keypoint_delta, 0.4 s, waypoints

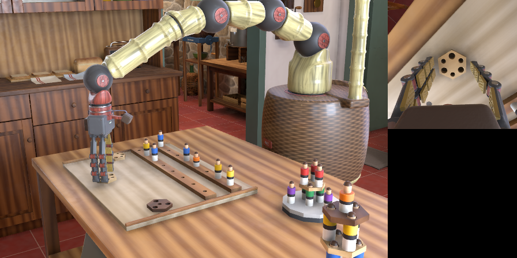R -272 496 1286, 0 100 0, 16 0 99, 74. Base. Camera 537, 0 28 96, 100 2 0

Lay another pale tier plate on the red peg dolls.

R501506501506499543492500453 B500500500
